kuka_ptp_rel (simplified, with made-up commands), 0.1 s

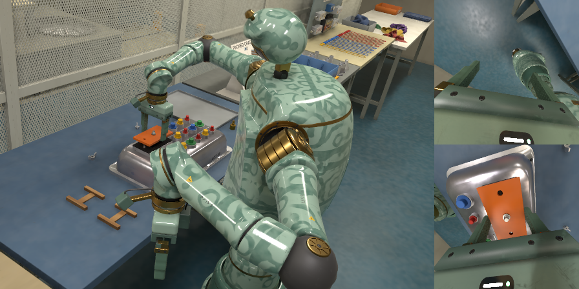R joints 96 60 -98 124 -125 101 -24, 385 -251 140, -1 0 -100, 85 -53 -1, 71. L joints 136 94 -121 136 136 -122 85, 294 382 211, 0 0 -100, 0 -100 0, 110. Torso joints 367. Base. Camera 279 1041 839, -8 -87 -48, -99 1 15

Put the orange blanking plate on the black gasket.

R: PTP_REL {A1 -0.40, A2 0.01, A3 -0.10, A4 0.08, A5 -0.28, A6 -0.33, A7 0.27}
R: GRIP(60.2)
